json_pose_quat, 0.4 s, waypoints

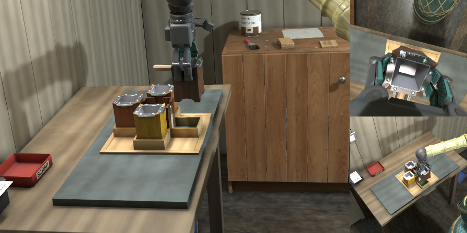R 619 -309 220, -2 -7 -100, 33 94 -8, 80. Camera 775 1277 727, -7 -92 -38, -99 10 -8
{"arm": {"position": [0.619, -0.309, 0.220], "rotation": [0.005, -0.169, -0.985, 0.039], "gripper": 0.080}}

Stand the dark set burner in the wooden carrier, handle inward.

{"arm": {"position": [0.630, -0.306, 0.158], "rotation": [0.004, -0.143, -0.989, 0.039], "gripper": 0.068}}
